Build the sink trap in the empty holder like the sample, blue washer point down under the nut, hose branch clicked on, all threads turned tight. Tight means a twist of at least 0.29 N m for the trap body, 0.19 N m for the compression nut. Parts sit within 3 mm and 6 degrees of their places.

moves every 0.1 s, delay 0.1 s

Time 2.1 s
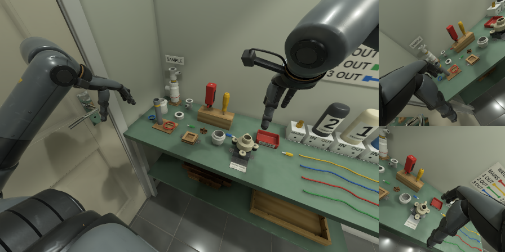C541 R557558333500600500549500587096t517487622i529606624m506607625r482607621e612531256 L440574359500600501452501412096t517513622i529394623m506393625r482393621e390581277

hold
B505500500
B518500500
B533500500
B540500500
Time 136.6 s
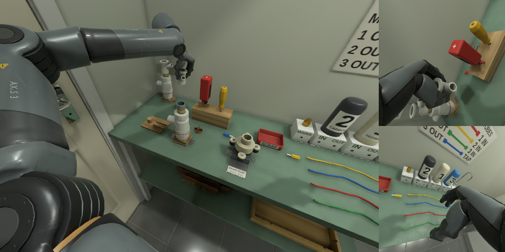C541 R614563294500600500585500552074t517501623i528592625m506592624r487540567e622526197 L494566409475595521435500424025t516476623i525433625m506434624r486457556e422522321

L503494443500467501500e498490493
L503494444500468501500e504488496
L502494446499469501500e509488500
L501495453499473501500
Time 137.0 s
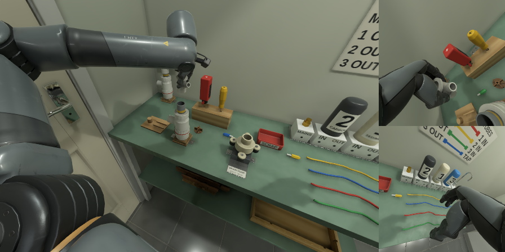C541 R614563294500600500585500552074t517501623i528592625m506592624r487540567e622526197 L495563385469595509477501403025t517475623i525433625m506434624r486457556e422518318

L501496461499477501500
L501497471499483501500
L501498480498488500500
L501499489498494500500
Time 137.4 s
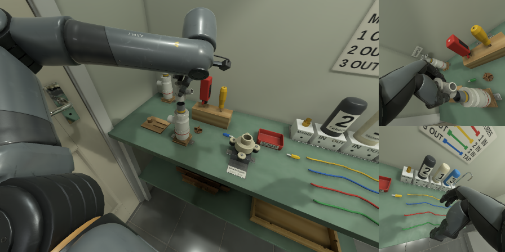C541 R614563294500600500585500552074t517501623i528592625m506592624r487540567e622526197 L496562369468595499507501400025t517475623i525433625m506434624r486457556e425515319

hold
hold
hold
hold
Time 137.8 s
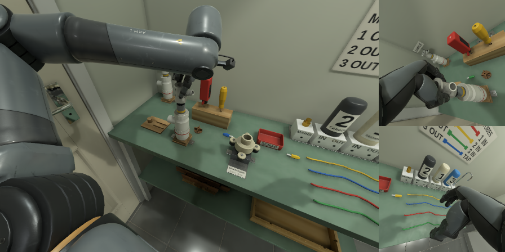C541 R614563294500600500585500552074t517501623i528592625m506592624r487540567e622526197 L496561367468595497511500401025t517475623i525433625m506434624r486457556e426515319

hold
L501501499
hold
hold
hold
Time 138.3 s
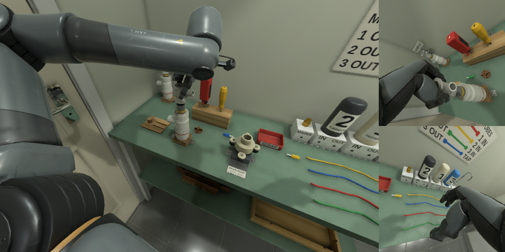C541 R614563294500600500585500552074t517501623i528592625m506592624r487540567e622526197 L496562367468595496510500401025t517475623i525433625m506434624r486457556e426515319

L499500500
L499501500501499498500
L499502499502499497500
L499502499503499497500
L499502499502499497500
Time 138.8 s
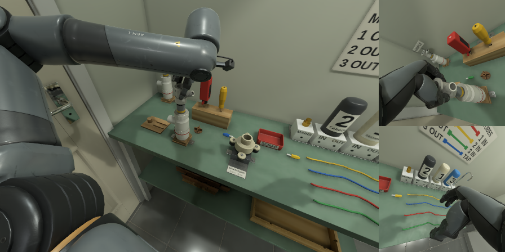C541 R614563294500600500585500552074t517501623i528592625m506592624r487540567e622526197 L496562367471596499512502401025t517475623i525433625m506434624r486457556e424516319

L499502499502498497500
L499502499502499497500
L499502499
L500503500
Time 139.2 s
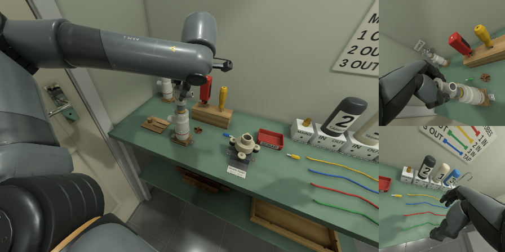C541 R614563294500600500585500552074t517501623i528592625m506592624r487540567e622526197 L495563367474597500513504401025t517475623i525433625m506434624r486457556e422517318

L500504500t507459482m500520490
L500505500
L500505500
L500504500
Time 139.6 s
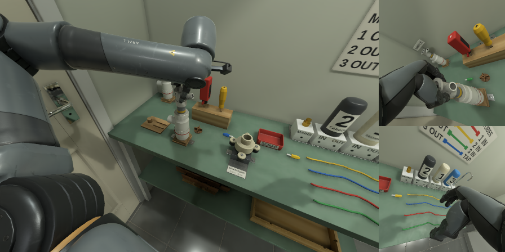C541 R614563294500600500585500552074t517501623i528592625m506592624r487540567e622526197 L495565367474597500513504401025t517476623i525433625m506434624r486457556e422517318

L500504500
L500504500
L500504500
L500504500
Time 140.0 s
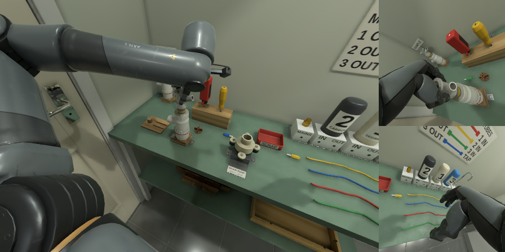C541 R614563294500600500585500552074t517501623i528592625m506592624r487540567e622526197 L495567367474597500513504401025t517476623i525433625m506434624r486457556e422517319

L500504500
L500504499
hold
hold
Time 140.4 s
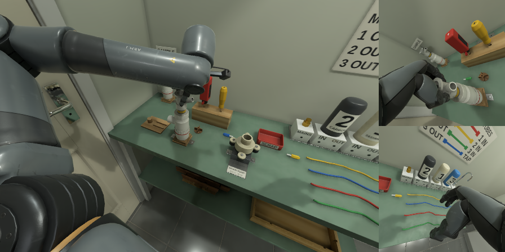C541 R614563294500600500585500552074t517501623i528592625m506592624r487540567e622526197 L496568367474597501513504401025t517476623i525433625m506434624r486457556e422518319

hold
Lt507454477i498528488m500523488
L500504500t508450473i497530487m500525487
L500507500t508449472i497531486m500525486
L499510500
L499512500
L499514501
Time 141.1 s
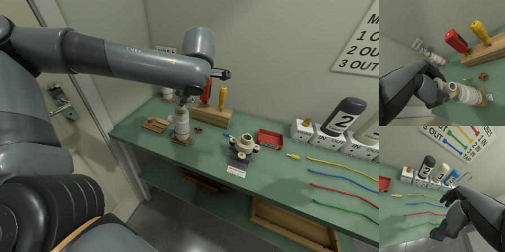C541 R614563294500600500585500552074t517501623i528592625m506592624r487540567e622527197 L496569367475597501513505401025t516475623i525433625m506434624r486457556e422518320

L499515501t508449471i498530487m500525487
L499516501
hold
hold
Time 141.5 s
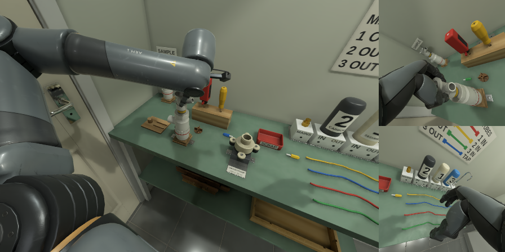C541 R614563294500600501585500552074t517501623i528592625m506592624r487540567e622527198 L496569368475597502513506401025t514474623i525433625m506433624r486457556e423518320

hold
L499504502499500500500t507460483i498523492m500520491
L498506501498500501500t502485497i499508498m500508498
L498508501t500501500i500499500m500500501
